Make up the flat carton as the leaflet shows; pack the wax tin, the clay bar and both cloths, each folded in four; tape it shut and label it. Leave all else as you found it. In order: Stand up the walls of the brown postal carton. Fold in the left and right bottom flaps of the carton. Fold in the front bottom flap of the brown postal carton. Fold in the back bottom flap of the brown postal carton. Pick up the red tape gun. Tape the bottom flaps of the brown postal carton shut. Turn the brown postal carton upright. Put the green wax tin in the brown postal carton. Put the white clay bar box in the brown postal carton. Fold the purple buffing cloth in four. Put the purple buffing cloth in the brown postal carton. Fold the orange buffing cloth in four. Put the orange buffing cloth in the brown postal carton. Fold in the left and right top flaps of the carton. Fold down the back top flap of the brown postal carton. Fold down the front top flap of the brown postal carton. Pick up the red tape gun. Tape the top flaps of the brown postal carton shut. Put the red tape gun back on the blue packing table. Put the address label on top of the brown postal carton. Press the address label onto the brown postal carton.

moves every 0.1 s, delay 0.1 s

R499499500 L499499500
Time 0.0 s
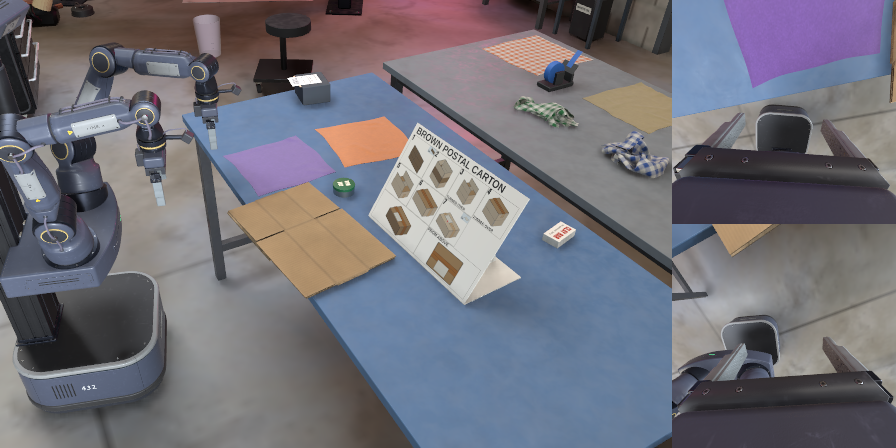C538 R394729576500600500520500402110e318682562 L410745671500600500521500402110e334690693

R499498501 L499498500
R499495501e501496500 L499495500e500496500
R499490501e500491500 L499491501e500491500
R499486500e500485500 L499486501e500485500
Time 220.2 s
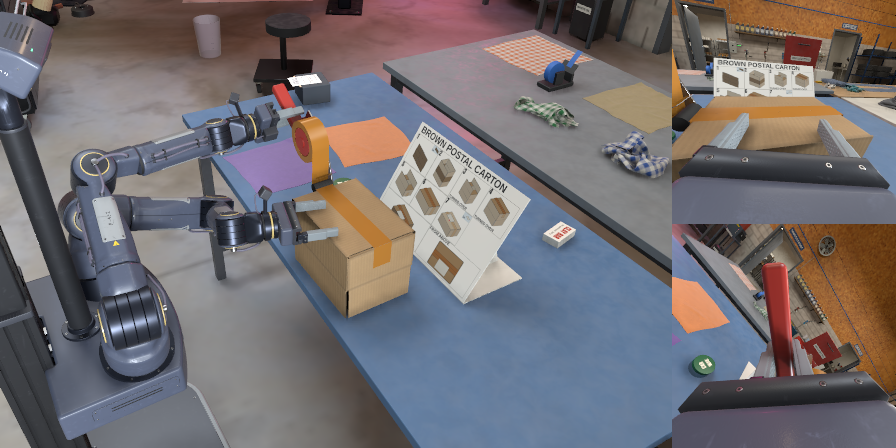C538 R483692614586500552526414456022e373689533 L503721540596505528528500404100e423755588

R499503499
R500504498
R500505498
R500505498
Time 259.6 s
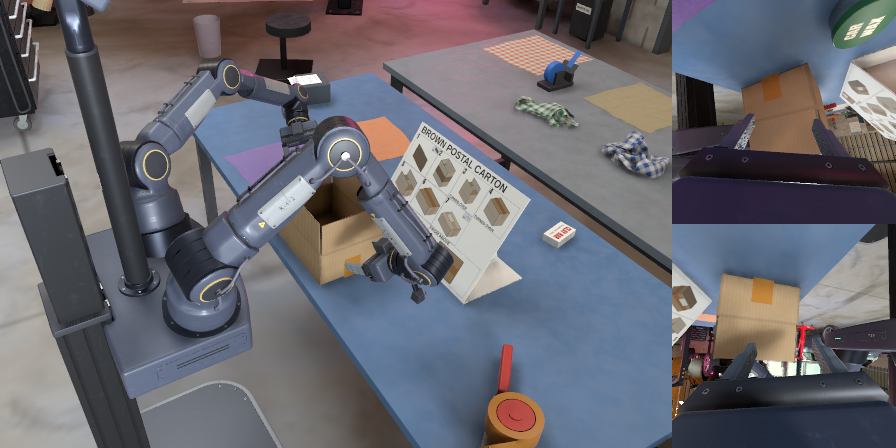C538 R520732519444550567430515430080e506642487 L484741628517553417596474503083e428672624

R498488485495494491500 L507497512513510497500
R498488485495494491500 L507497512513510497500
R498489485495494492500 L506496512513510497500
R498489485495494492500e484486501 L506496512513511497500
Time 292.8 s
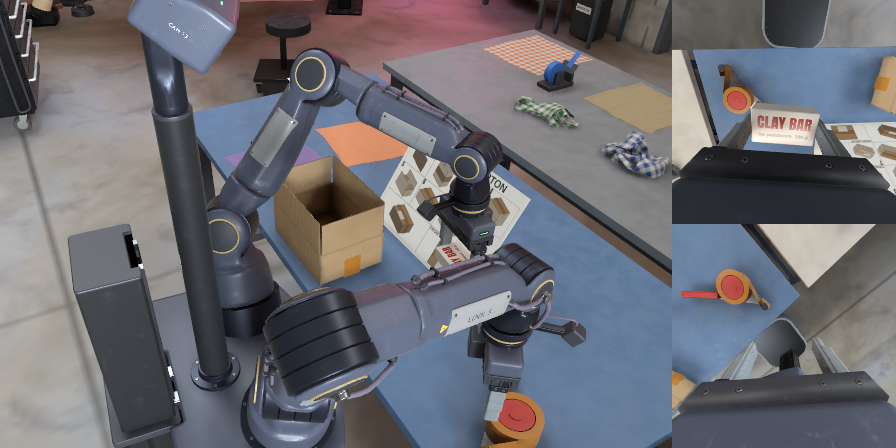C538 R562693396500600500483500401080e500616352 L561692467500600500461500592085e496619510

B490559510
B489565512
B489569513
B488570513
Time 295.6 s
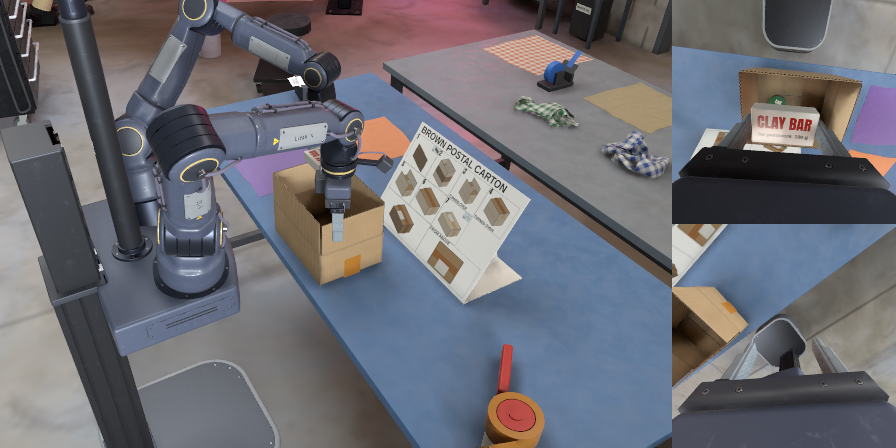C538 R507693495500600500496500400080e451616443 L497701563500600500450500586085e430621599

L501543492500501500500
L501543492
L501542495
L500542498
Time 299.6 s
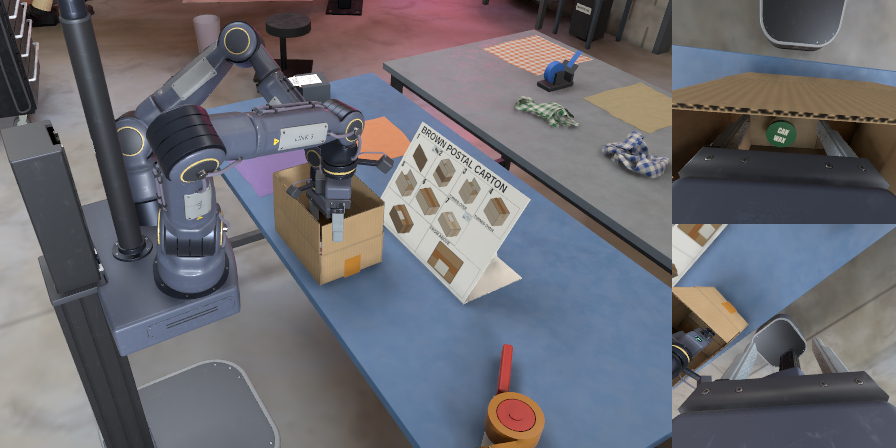C538 R507693495500600500496500400080e451616443 L498745559500600500451500587096e450639596

L499459501
L499461500
L499460500
R499499502500501500497 L499462502500499500497
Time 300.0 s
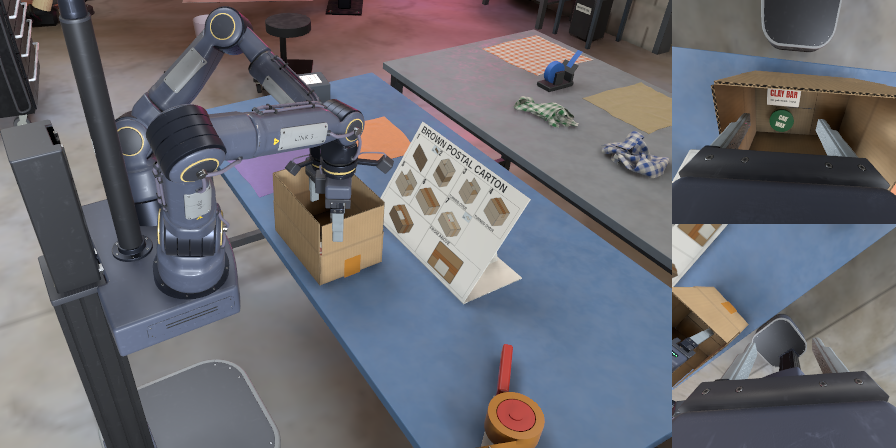C538 R507693495500600500496500400080e451616443 L498729559500600500451500587096e443631597

R499502513500504500500 L497475510500493500500
R500505524500508500500 L496489518500487500500
R501506531500510499500 L495496524500483500500
R502505532500510499500 L495497523500483500497
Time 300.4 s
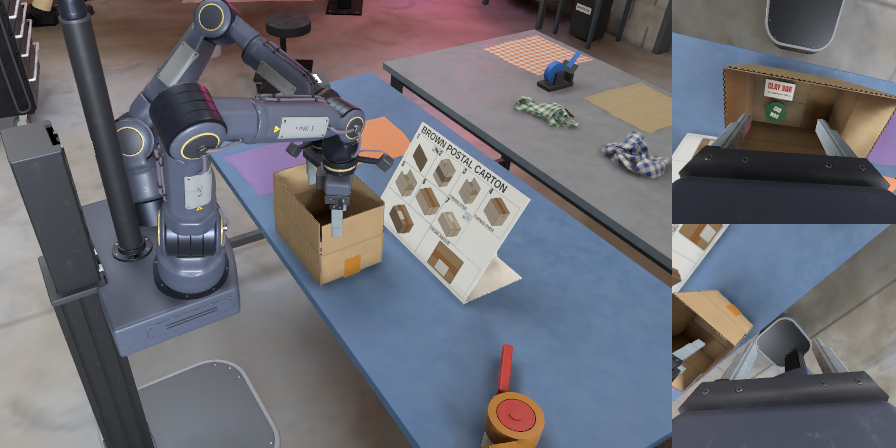C538 R507695501500600500488500401077e450611452 L498720564500600500440500580093e437626599

R502505531500510500496 L495496523500483500497
R502506530501510500494 L495496523500483500497
R501507530501511500500 L495496523500483500497
R501506530501511500500 L495496522500483500497
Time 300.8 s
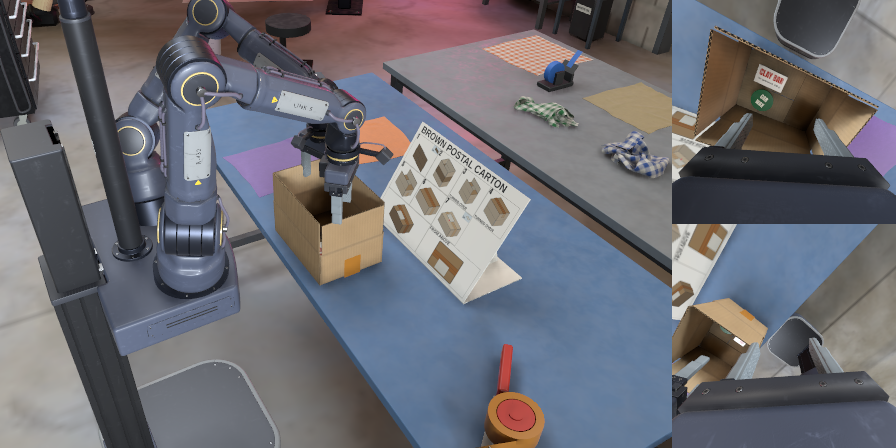C538 R509697514500600500474500404071e447604477 L496718574500600500422500563087e433624602

R502506531500510500500 L495496522500483500497
R502506531500510500495 L495496523500483500497
R502506531500510499500 L495496523500483500497
R501506530501510499500 L495496522500483500497
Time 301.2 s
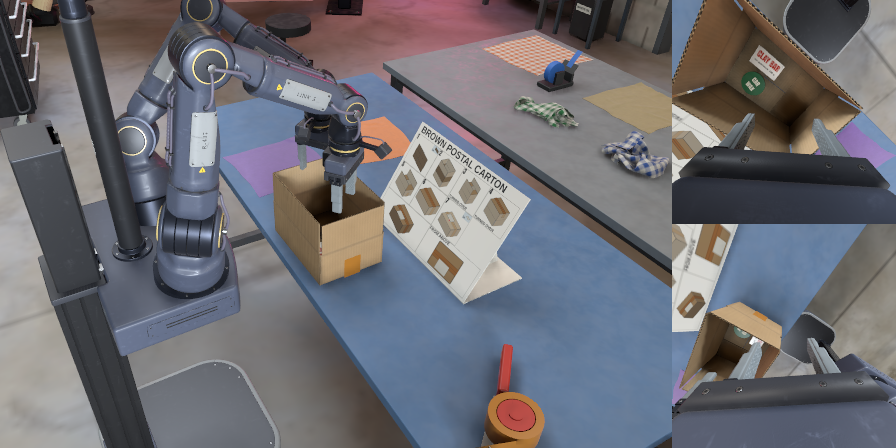C538 R510700527500600500459500409066e448604494 L495717583500600500409500542081e429622604

R501506530501511500500 L495496522500483500497
R502506530500511500496 L495497523501483500497
R502506530500510500500 L496497522501483500497
R501506530500510500497 L496496522500483500497
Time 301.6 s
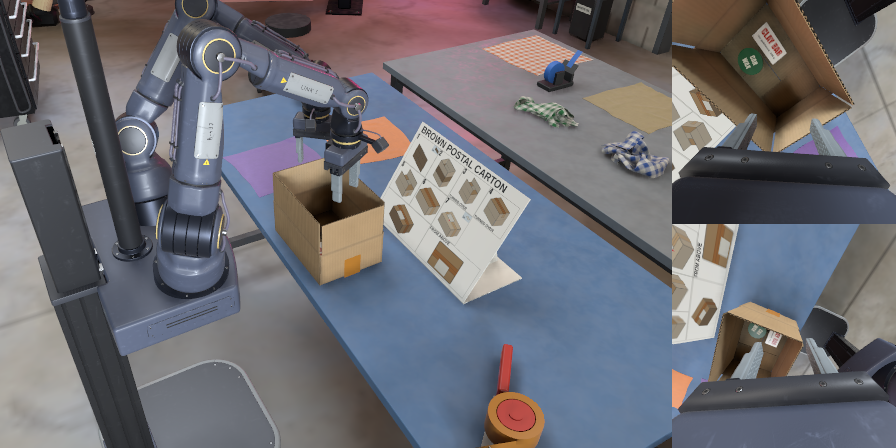C538 R511703540500600499446500416062e449606507 L493716593500600500402500518075e425621606

R501506530501510500500 L496495522500483500497
R502506530501510499500 L495496523500483500497
R502506530501510499500 L495496522500484500497
R502506530500511500496e501515529 L495496522500484500497
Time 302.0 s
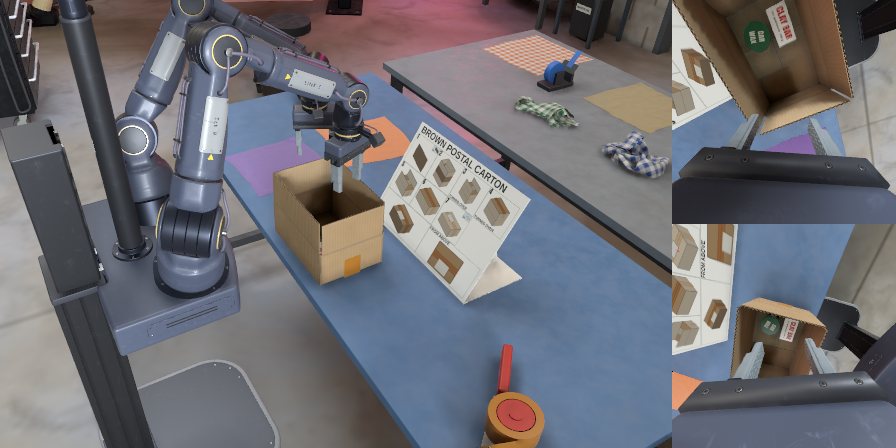C538 R512706553500600500434500425059e450610519 L492714602500600500400500494069e422620608

R502506529500510500500e501516529 L496496521500483500497
R502506530500510500500 L496496522500483500497
R502506530501510500500 L496496522501483500497
R502507530501511500495 L495496522501483500497
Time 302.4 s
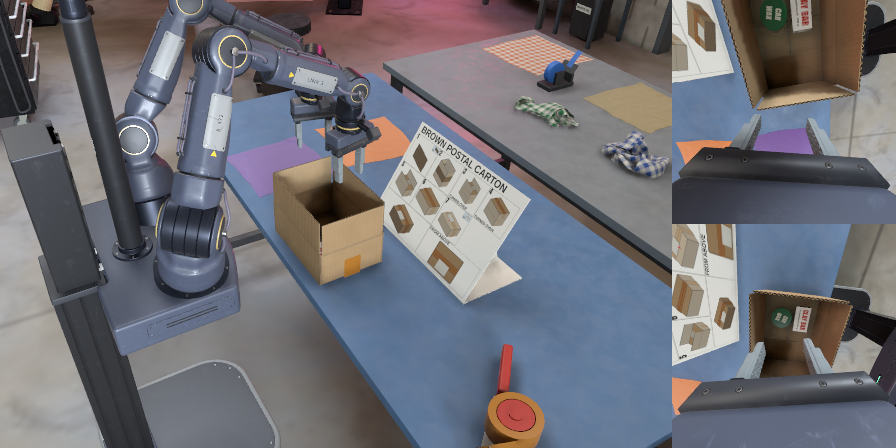C538 R513709566500600499424500436055e450617530 L490713612500600500405500470063e420619610

R502506529501510500500 L495496522500483500497
R502506528500510500500 L496496521500484500497
R501503518 L497498513500490500497
R500501506 L499499503500496500497
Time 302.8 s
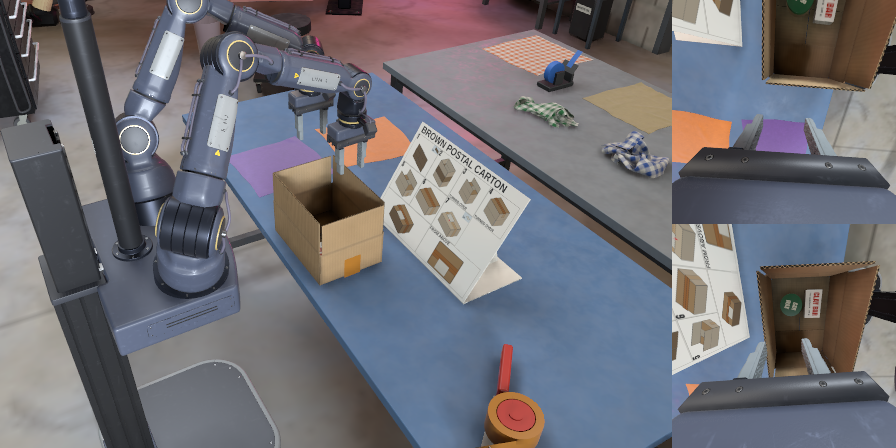C538 R514712578500600499415499447050e452623539 L489712621500600500414500449057e418619611

L499499499500499500497
L499499498500500500497
L499499499500501500496
hold
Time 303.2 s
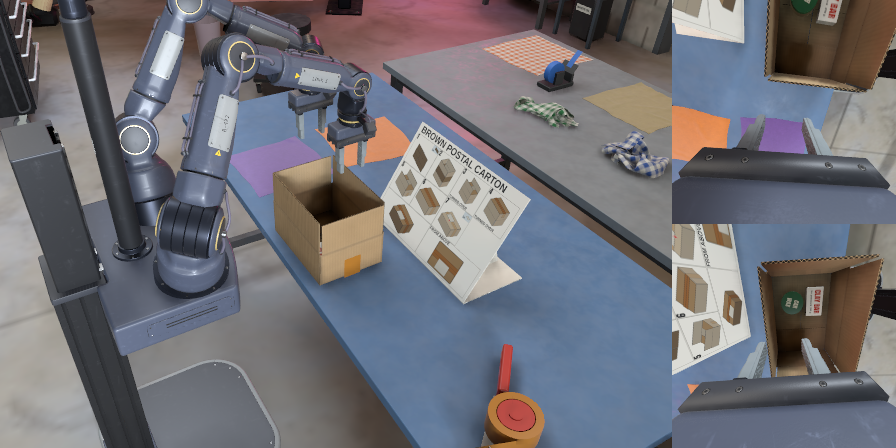C538 R515712578500600500415500447050e452624540 L488712621500600499415500447050e418619611

B500503500
B500510500
B500520500
B501531500
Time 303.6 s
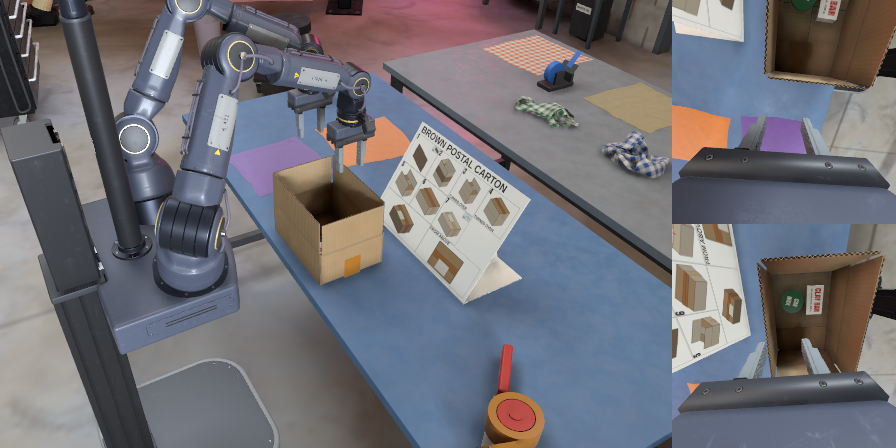C538 R514712580500600500415500447050e451624541 L487711623500600500415500448050e417619612

B501541500
B501550500
R498499501500501500500 L499500500 B501557500
R498499500 B502564500
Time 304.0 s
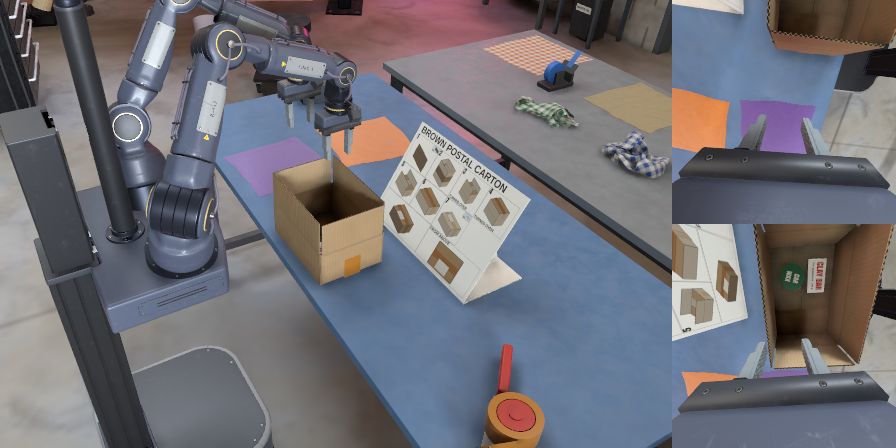C538 R505712596500600500415500447050e444624555 L479712639500600500415500448050e409619626

B502568500
B502571500
B501571501
B501570501
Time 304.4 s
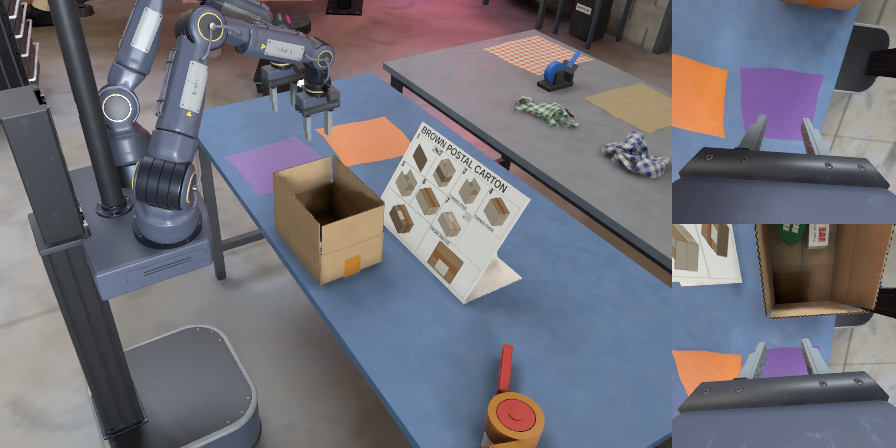C538 R491712621500600500415500448050e431624579 L465712664500600500415500448050e396619650

B501566500
B502561500
B502554500
L500499498 B501547500
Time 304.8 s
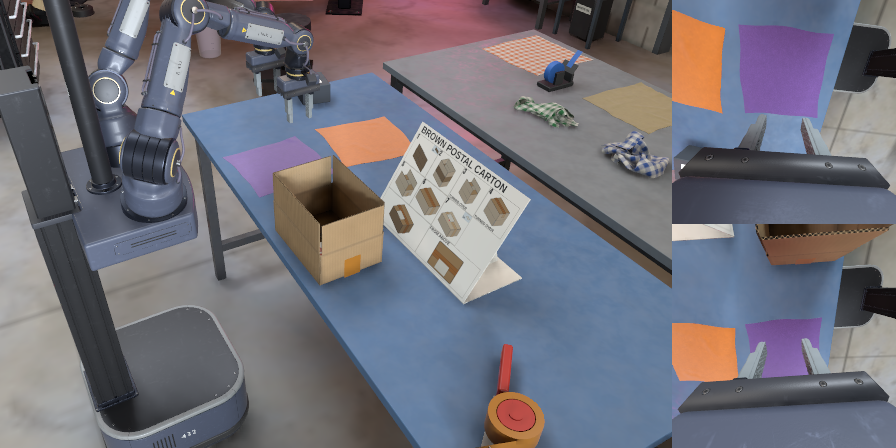C538 R478712645500600500415500448050e417624603 L452712687500600499415500448050e383619675

B500537500
B500527500
B501515500
hold
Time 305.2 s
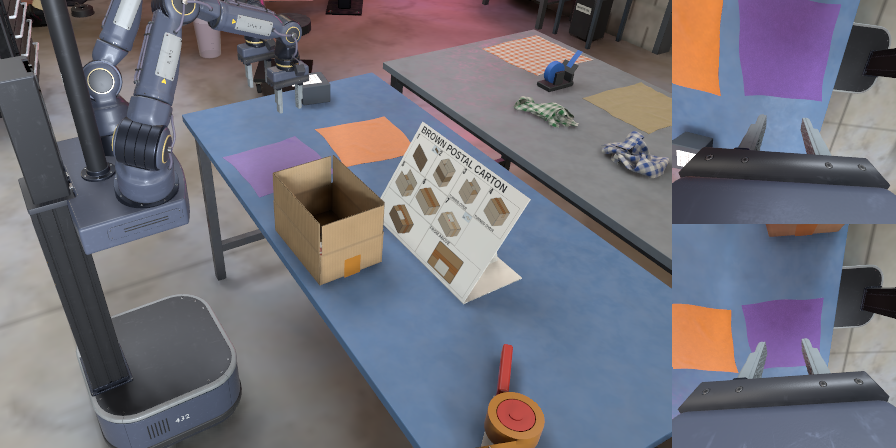C538 R471711657500600500415500448050e409624617 L445712700500600499415500448050e375619689

hold
hold
hold
hold
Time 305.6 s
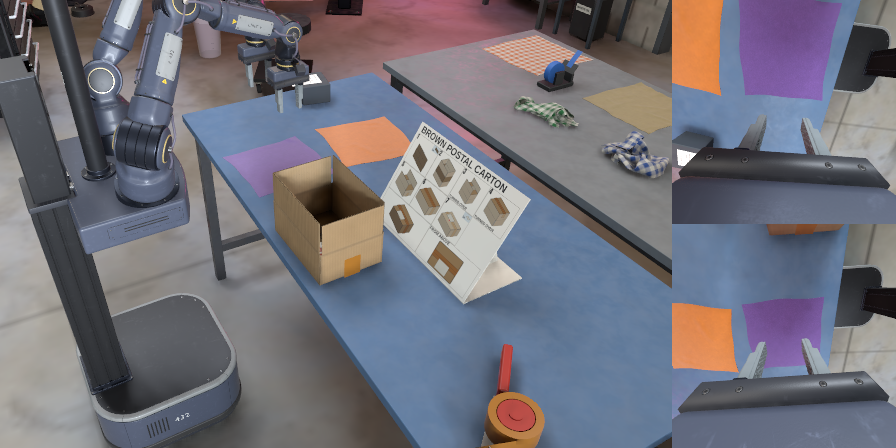C538 R471712657500600500415500448050e409624619 L445712700500600500415500448050e374619690

hold
hold
R500520498 L500519498
R501540497 L501540498
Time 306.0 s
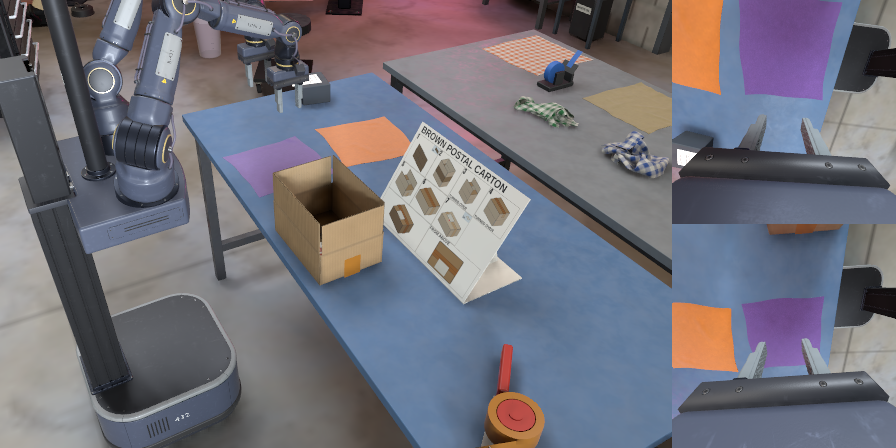C538 R471712658500600500415500448050e409624619 L445712700500600500415500448050e374619690

R501551497 L501551498
R501551497 L501551497
R500550496 L501550497
R501550496 L501549497
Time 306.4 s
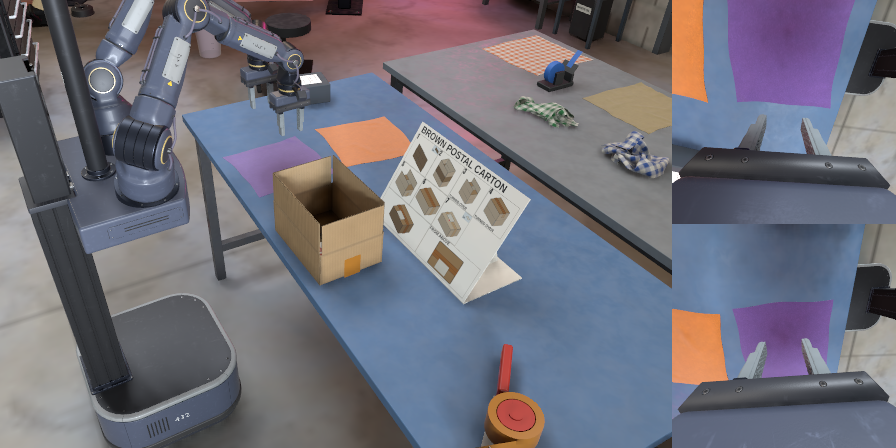C538 R472733657499600500415499448050e413631624 L446733699500600499415500448050e382625693

R502549497 L501548497
R501550497 L501549497
R501550497e514530515 L501550497
R501547497 L501547498
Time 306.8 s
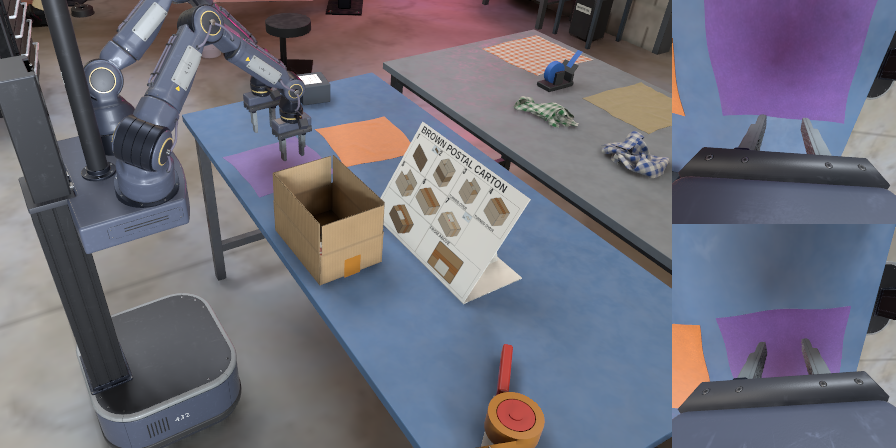C538 R472754656500600500415499448050e419641630 L446754699500600499415500448050e392636695

R500534498 L501534498
R500521498 L500521498
R499513499 L500514499
R499513499 L499513500
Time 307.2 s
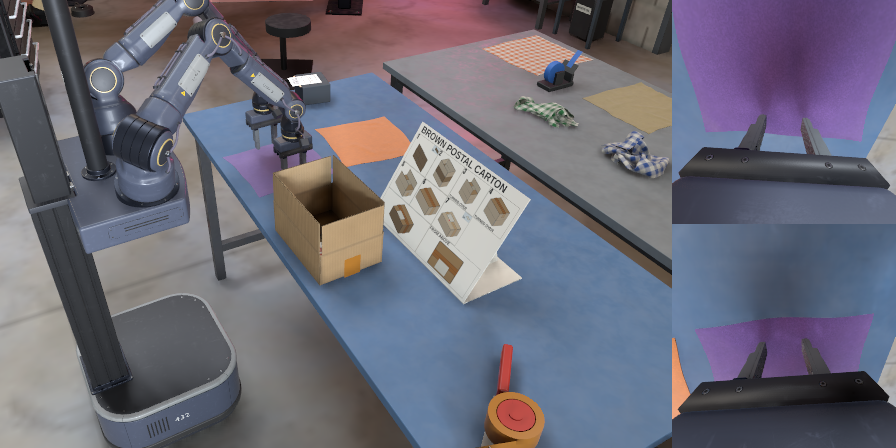C538 R473767655500600500415500448050e424650634 L447767698500600499415500448050e399645696

R500510500 L499509500
R500506499 L500505499
R499504499 L500504499
R499504499 L499504499
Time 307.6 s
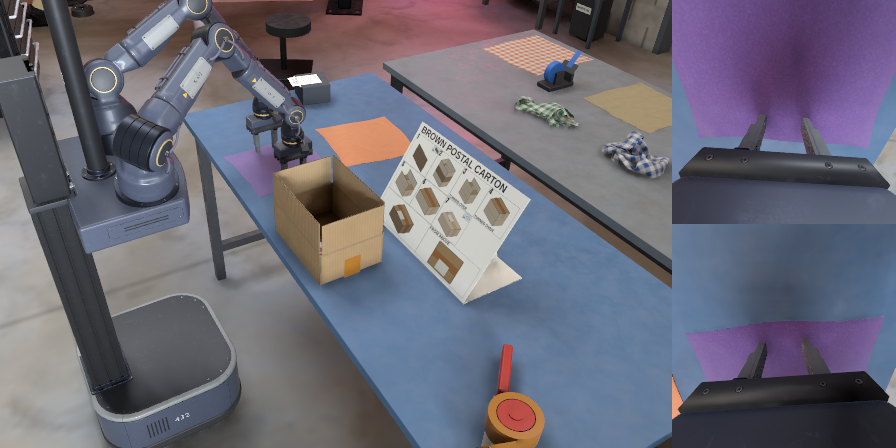C538 R473771655500600500415500448050e425653635 L447771698500600500415500448050e401648697

L499503499
L499502499
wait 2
R499502499500501500495 L499502499500501500495
hold
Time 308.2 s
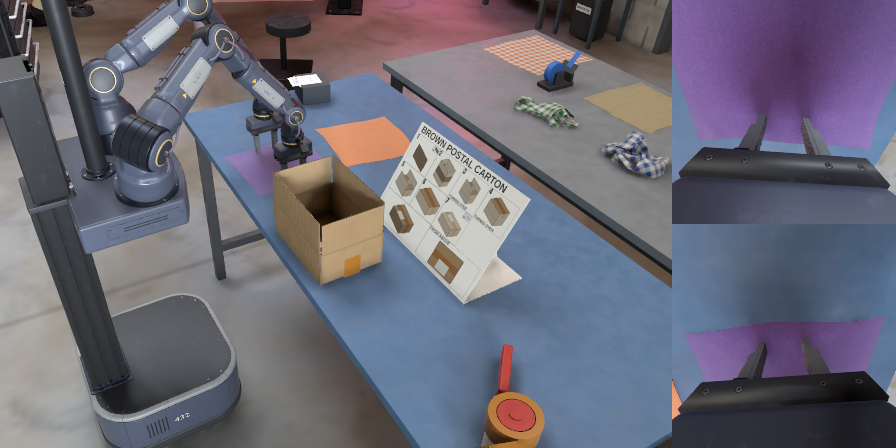C538 R473772655500600500415500448050e425654635 L447772698500600500415500448050e402649697

R499502499500500500500 L499502499500500500500
hold
R499502499500500500497
L499502499500500500497
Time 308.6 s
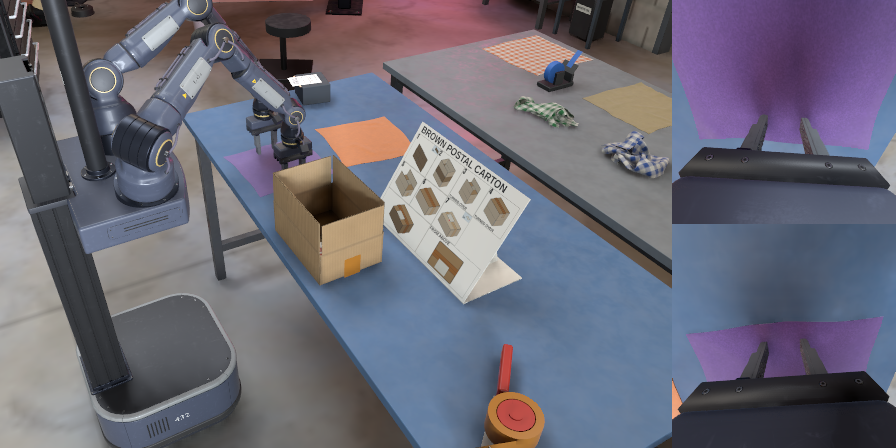C538 R473772655500600500415500448045e425654635 L447772698500600500414500448045e402649696

hold
hold
R500502499500500500495 L499502499500500500495
hold
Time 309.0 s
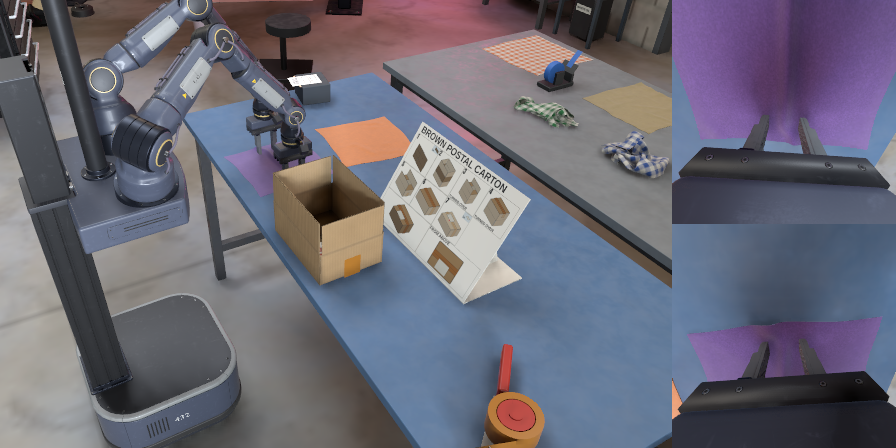C538 R473772655500600500414500448042e425654635 L447772698500600500414500448042e402649696

hold
R499502499
R499502499500500500495 L498502499500500500495
hold
hold
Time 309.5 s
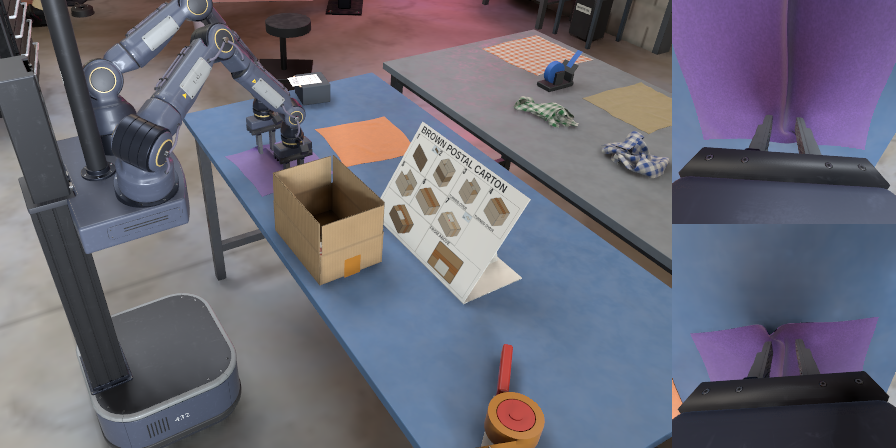C538 R473772655500600500415500448032e425654635 L447772698500600500414500448032e402649696

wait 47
R499502499500500500495 L499502500500500500495
hold
hold
R499502499500500500497 L498502499500500500497
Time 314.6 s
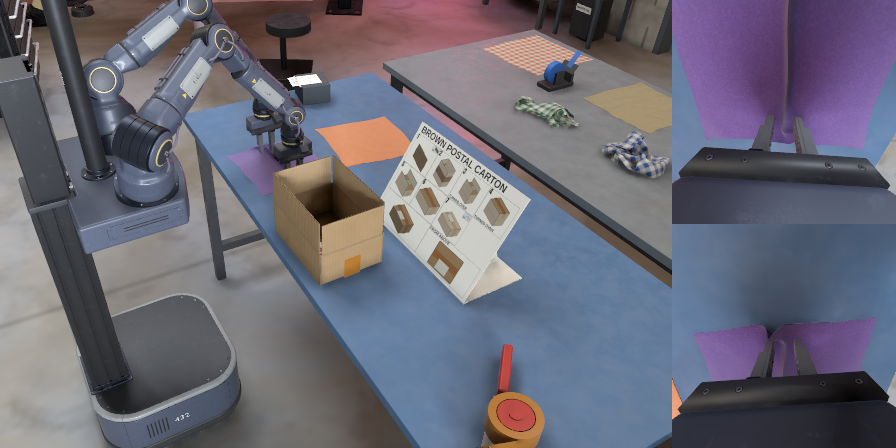C538 R473772655500600500415500448028e425654635 L447772698500600500414500448027e402649697

hold
hold
R500502499500500500495 L499502499500500501495
hold
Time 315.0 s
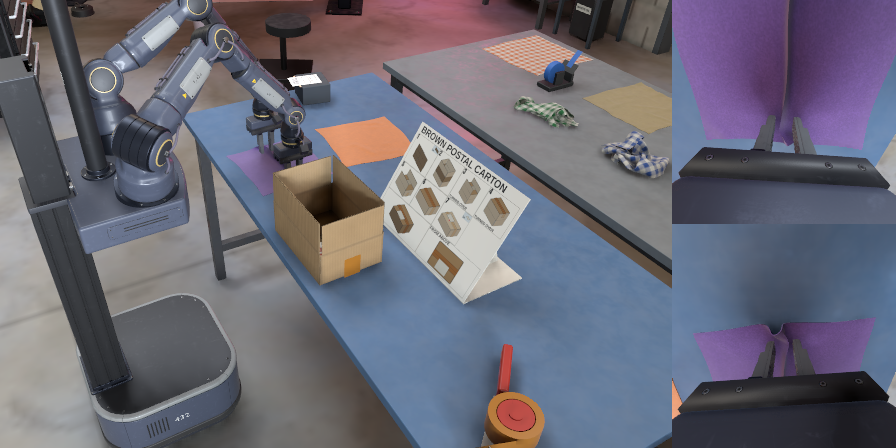C538 R473772655500600500415500448020e425654635 L447772698500600500414500448020e402649697

L499502499500500500500
hold
R499502499500500500495 L499502499500500500495
hold
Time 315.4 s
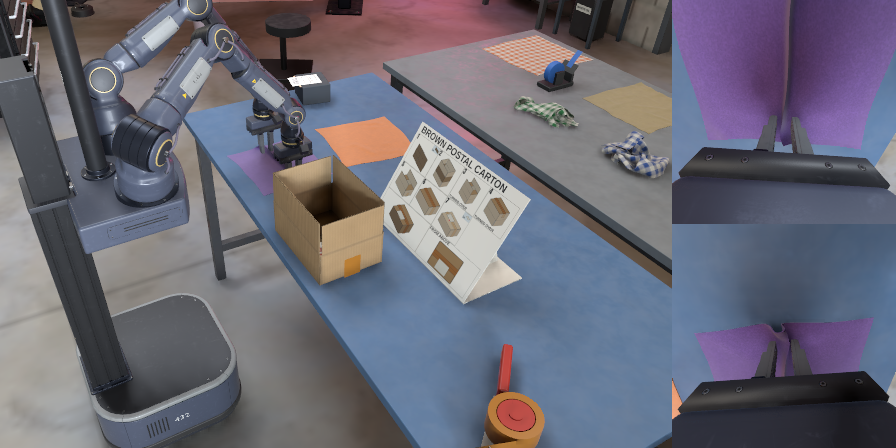C538 R473772655500600500415500448015e425654635 L447772698500600500414500448015e402649696

R499502499500500500497 L499502499500500500497
hold
R499502499500500500496 L498502499500500500496
hold
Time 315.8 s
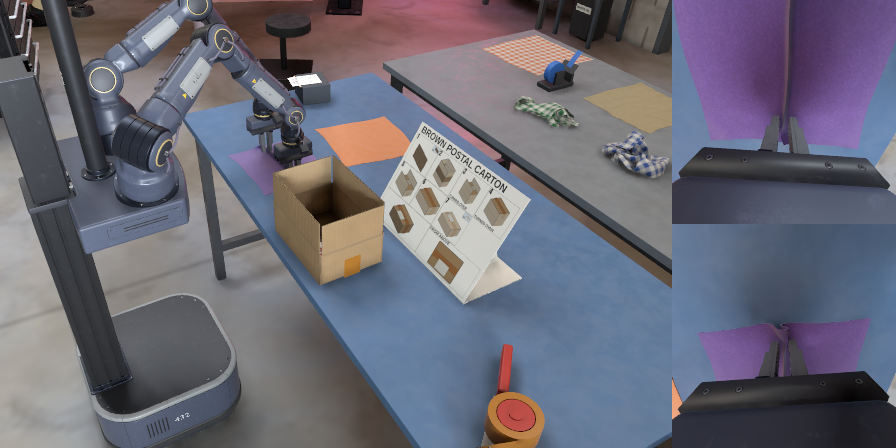C538 R473772655500600500415500448009e425654635 L447772698500600500414500448008e402649696

R499502498500500500497 L498502499500500500497
hold
R499503499500500500497 L499502499500500500497
hold
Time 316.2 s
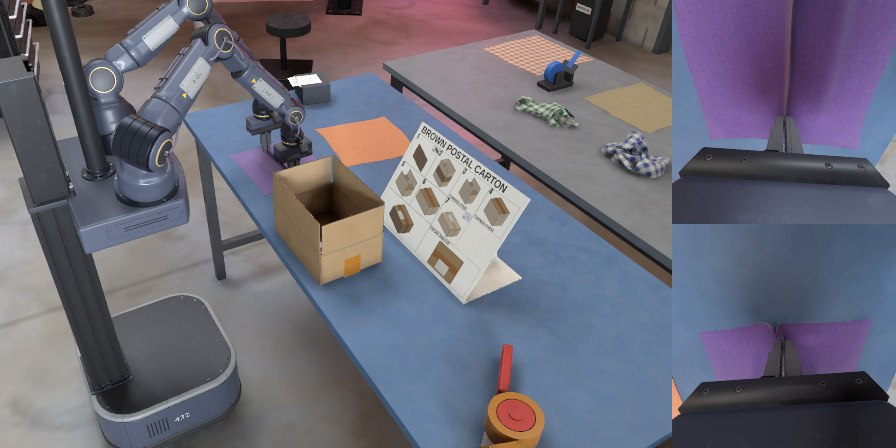C538 R473771655500600500415500448002e425654635 L447772698501600500414501448002e402648696

hold
L499502499500500501505
hold
R499503499501500501505
hold
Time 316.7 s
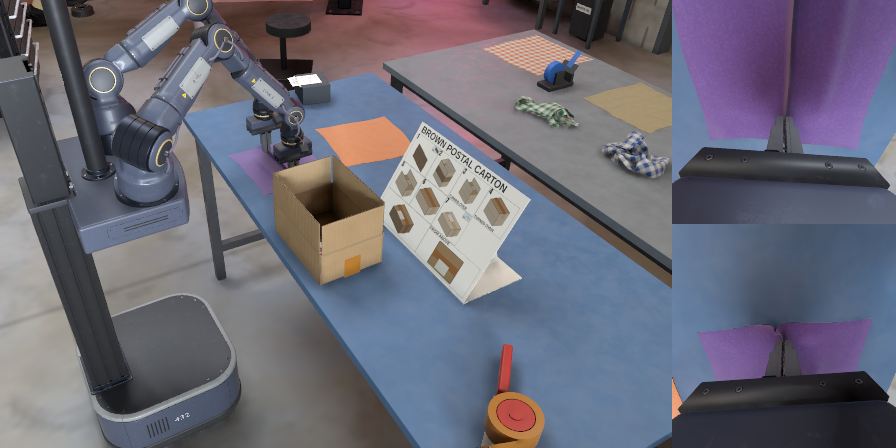C538 R473771655501600500415500448002e425654635 L447772698500600500414500448002e402649696

hold
R500503499500500500500
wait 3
R499498499 L499498499
R499494499 L499493499
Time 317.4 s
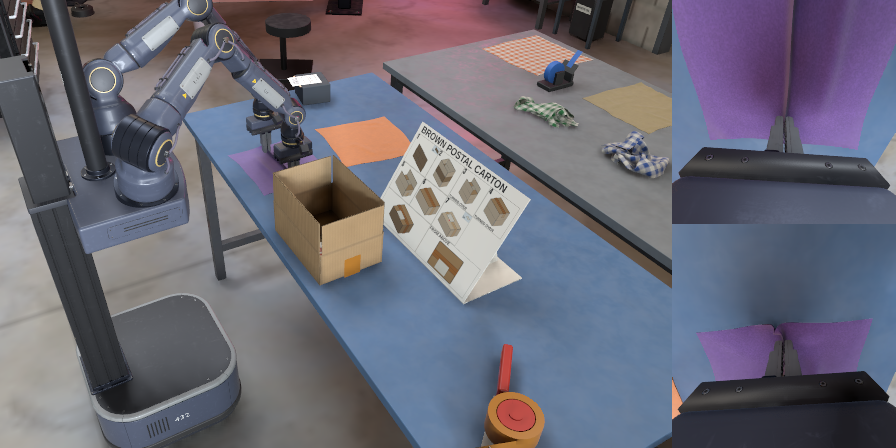C538 R473771655500600500415500448002e425654635 L447772698500600500414500448002e402649696

R500489499 L499488499
R499485498 L499484499
R499481498 L499481499
R499478499 L499478499
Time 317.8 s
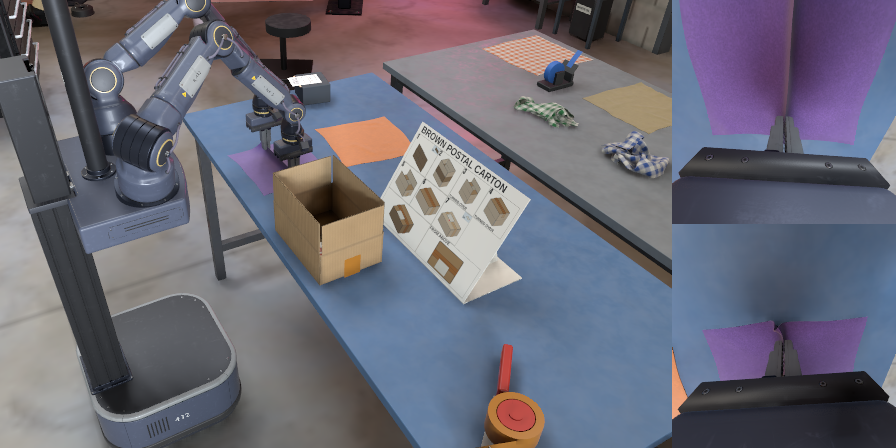C538 R473768655500600500415500448002e424651634 L447768698500600500414500448002e400646696

R500476499 L499476499
R500475499 L499475499
R500474499 L500475499
R500474499 L500474500
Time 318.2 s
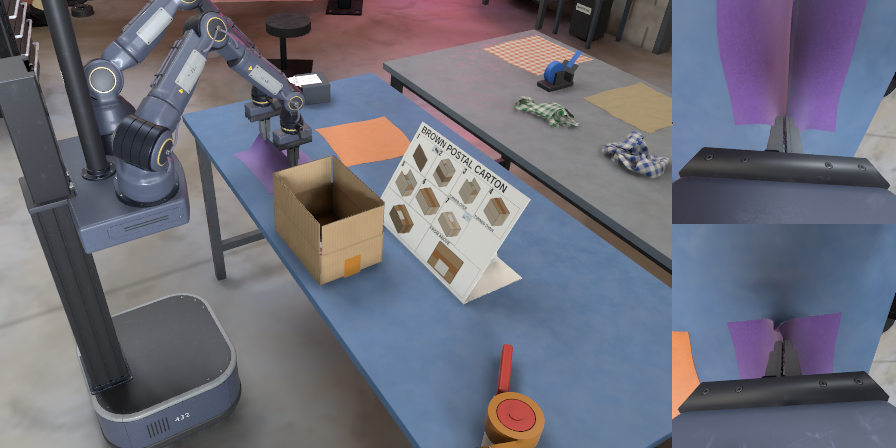C538 R473758655500600501415500448002e422644631 L447758698500600500414500448002e396640695

R500476500 L500476500
R502477500 L502476501
R504479501 L504479502
R507481503 L506481503
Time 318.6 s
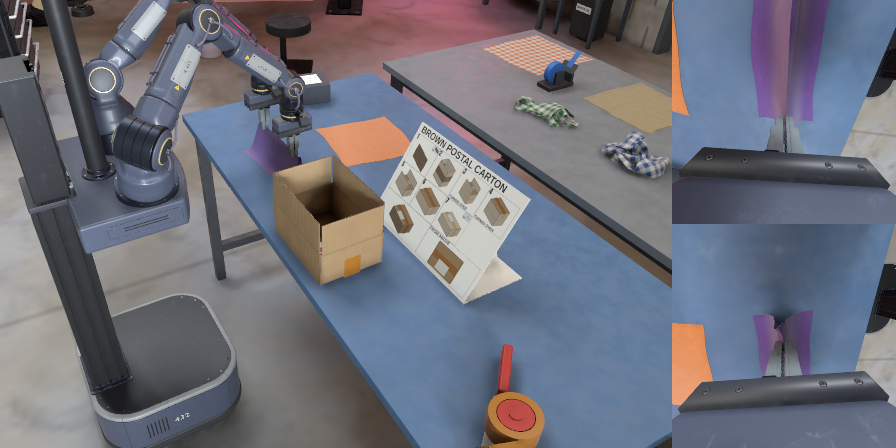C538 R473748656500600500415500448002e419639629 L447748699500600500415500448002e391634695

R508484505 L508484504
R509485505 L510485505
R510486505 L509486505
R509487505 L508487505
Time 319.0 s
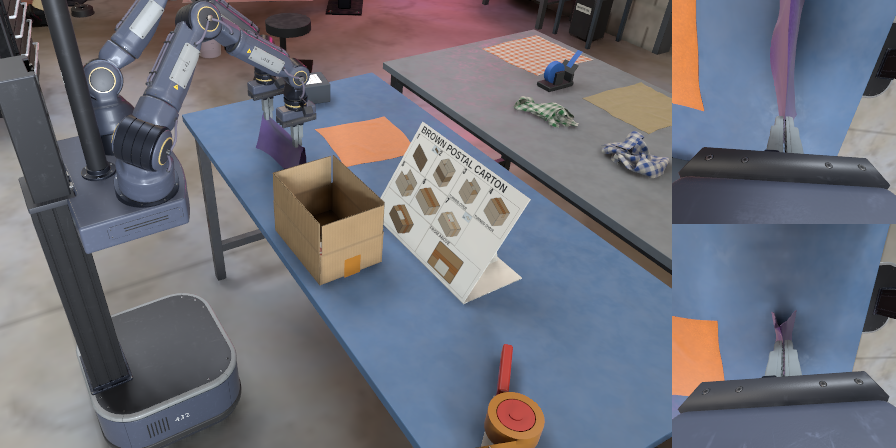C538 R476741658500600500415500448002e419637627 L451741701500600500414500448002e390633694

R505492503 L505491503
R502497500
hold
hold
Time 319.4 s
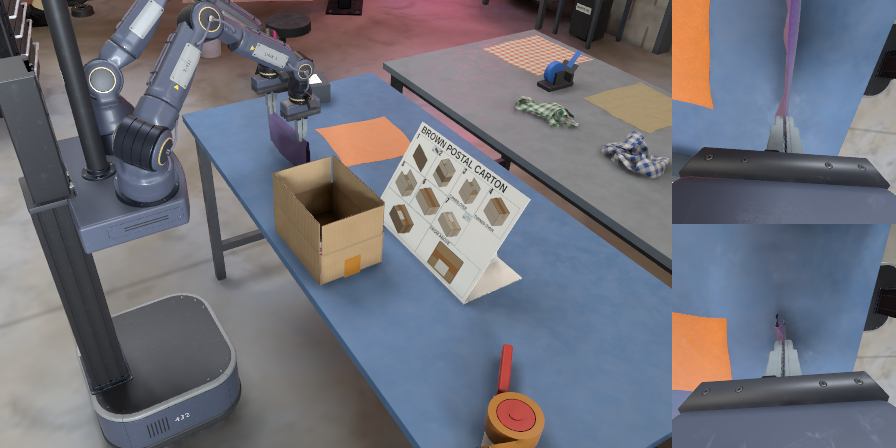C538 R479738659500600500415500448002e420637627 L453738702500600500414500448002e390633694

R499499499
hold
L500500499
hold
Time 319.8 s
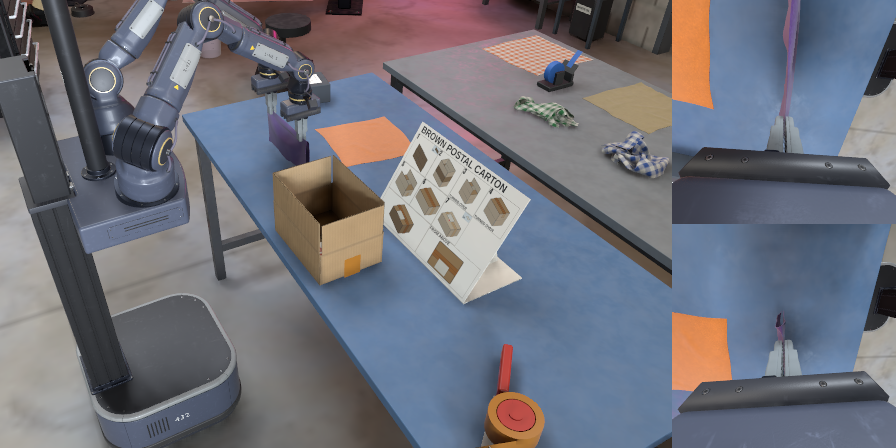C538 R479738659500600500415500448002e420637627 L453738702500600500414500448002e390633694

hold
hold
hold
hold
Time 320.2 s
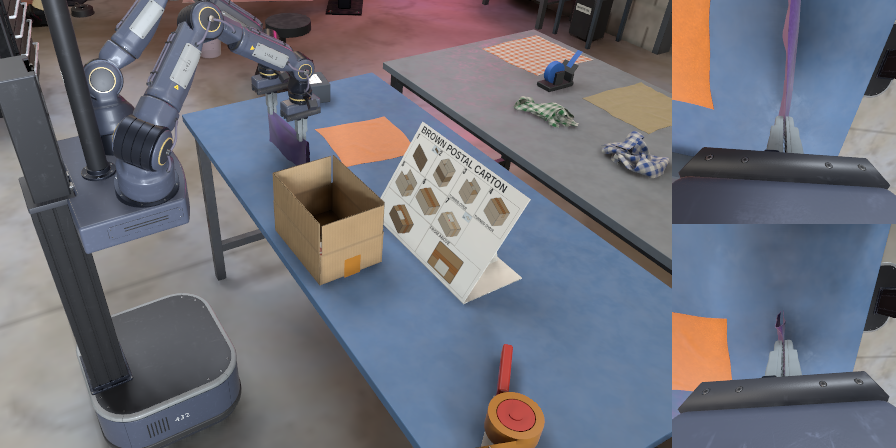C538 R479738659500600500415500448002e420637627 L453738702500600500414500448002e390633694

hold
hold
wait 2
Le503499494
L499499498e506497487
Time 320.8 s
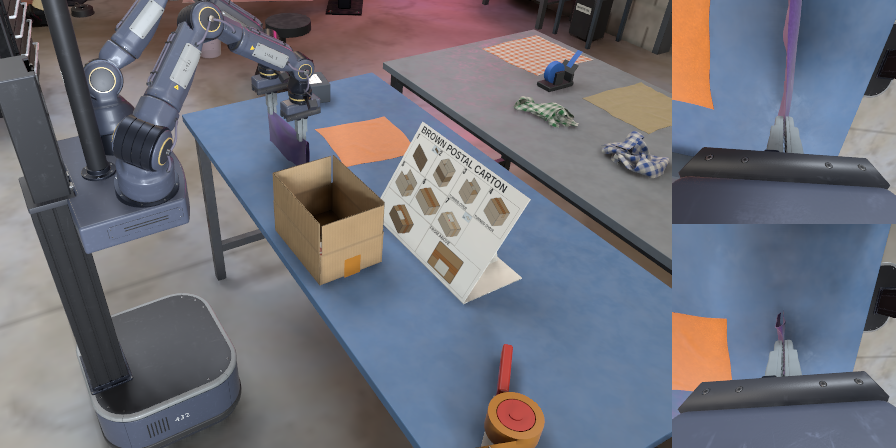C538 R479738659500600500415500448002e420637627 L453738702500600500414500448002e390633694

Le508495482
Le510496481
Le510497481
Le510498480
